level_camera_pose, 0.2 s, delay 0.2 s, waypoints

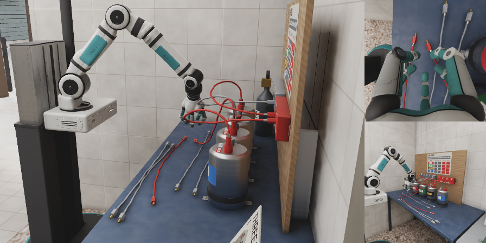R 55 500 1635, 1 90 44, 48 38 -79, 46, tips 0 -30 147, 29 -10 147, 18 25 147, -18 25 147, -29 -10 147. Base. Camera 635, 0 29 96, 100 0 0
R514625659501590544548538421046t500500500i500500500m500500500r500500500l500500500 B500500500

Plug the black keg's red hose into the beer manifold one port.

R518631660490592537539538416046i500500499
